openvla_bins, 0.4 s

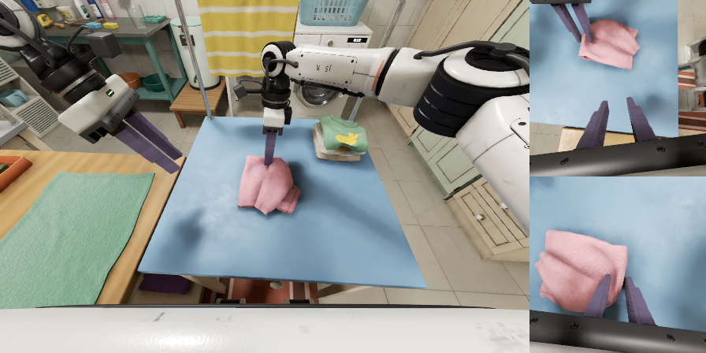R 11 -58 547, -7 71 70, 4 -70 72, 27. L -204 -36 392, 42 57 70, 19 70 -69, 35. Base. Head 0 52. Camera 1229, 0 -61 -79

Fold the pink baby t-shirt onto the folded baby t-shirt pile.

128 122 127 128 128 128 54 128 128 128 128 128 128 70 128 128 128 128 128
